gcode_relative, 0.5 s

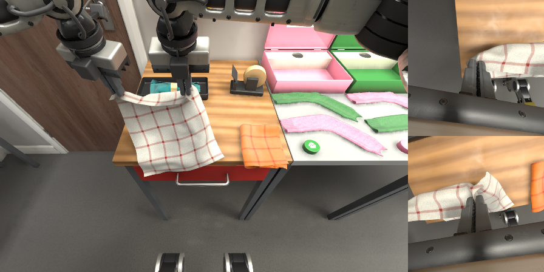R 472 45 976, 19 -1 -98, 0 -100 1, 3. L 471 210 975, 20 0 -98, -25 -97 -5, 3. Base. Head 0 52. Camera 115 0 1250, 62 0 -79, 0 -100 0

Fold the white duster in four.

T1 G91 G1 X48.6 Y0.1 Z-15.2 A0.4 B-2.6 C0.1 S0.0
T2 G91 G1 X49.0 Y0.1 Z-15.1 A0.1 B-2.5 C-0.1 S3.9
